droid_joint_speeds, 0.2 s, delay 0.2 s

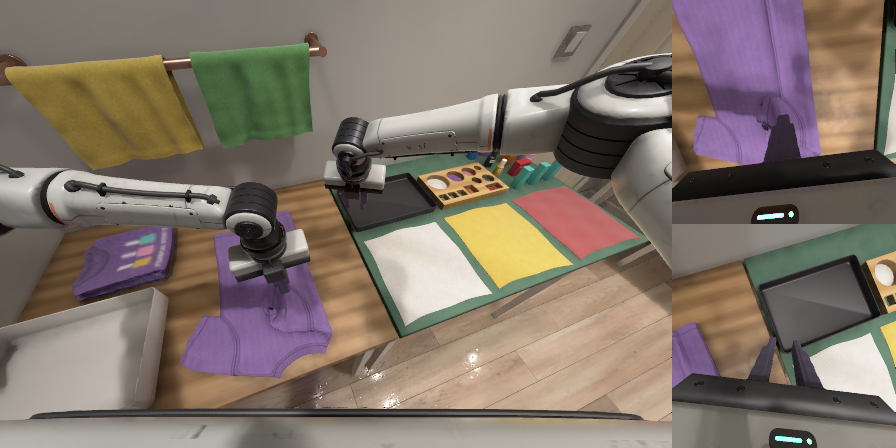R joints 99 9 -116 76 -98 65 82, 596 -54 890, 36 -10 -93, -18 -98 3, 30. L joints 86 35 -103 119 78 -79 -75, 368 117 854, 4 1 -100, 33 -95 0, 0. Torso joints 371. Base. Head 0 50. Camera 147 0 1336, 64 0 -77, 0 -100 0

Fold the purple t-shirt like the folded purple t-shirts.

[-0.05, -0.06, -0.03, -0.13, -0.06, -0.03, 0.04, 0.76, -0.21, -0.07, -0.13, -0.01, -0.28, 0.12, 0.14, 1.00, 0.000, 0.000, 0.000, 0.00, 0.00, 0.00]
